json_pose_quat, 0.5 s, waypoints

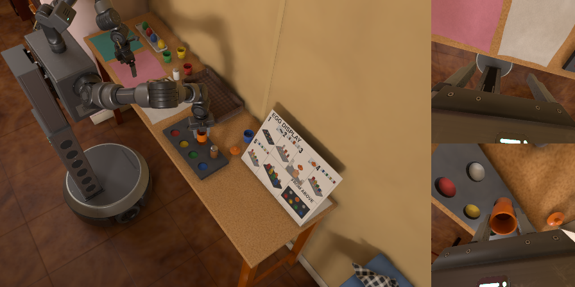R 416 -519 78, 0 0 -100, 91 -42 0, 49. L 313 -44 203, 0 0 -100, 0 -100 0, 110. Camera -174 -1389 1486, 35 46 -82, 80 -60 1
{"right": {"position": [0.416, -0.519, 0.078], "rotation": [0.002, -0.843, -0.538, -0.001], "gripper": 0.049}, "left": {"position": [0.313, -0.044, 0.203], "rotation": [0.000, -1.000, -0.001, 0.001], "gripper": 0.110}}

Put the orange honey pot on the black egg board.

{"right": {"position": [0.416, -0.519, 0.069], "rotation": [0.000, -0.844, -0.536, -0.002], "gripper": 0.045}}
